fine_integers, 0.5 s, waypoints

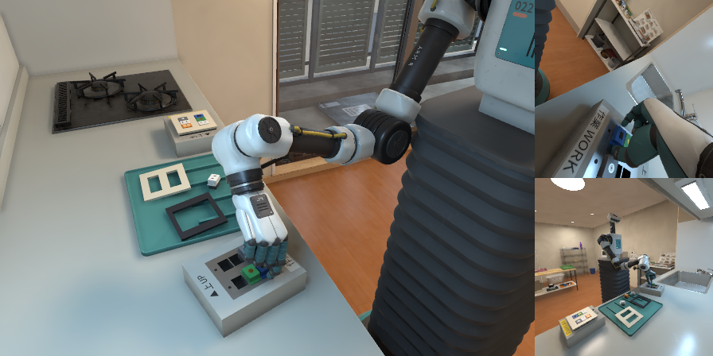R 516 -89 68, 19 4 -98, -8 100 2, 23, tips 15 20 125, 15 72 126, 7 44 69, -10 41 62, -22 40 56. Base. Camera 768 357 616, -42 -71 -57, -86 51 0
51627,-8903,6767,-1147,29493,474,2339,1480,1984,12465,1526,7240,12553,658,4405,6926,-1007,4095,6184,-2188,3964,5584,0,0,0

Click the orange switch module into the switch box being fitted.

51136,-10377,9070,408,29549,232,2645,1482,1785,12465,1532,7561,12555,581,4327,7396,-1002,4080,6555,-2088,3864,5884,9,5,1
